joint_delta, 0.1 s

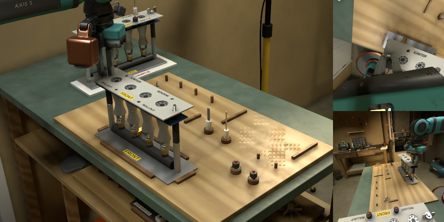R joints -9 -4 95 0 89 142, 604 88 1052, 0 0 -100, 73 -68 0, 16. Camera 218 -1101 1608, 37 79 -48, 89 -44 -5

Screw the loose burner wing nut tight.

R500500499500501505530
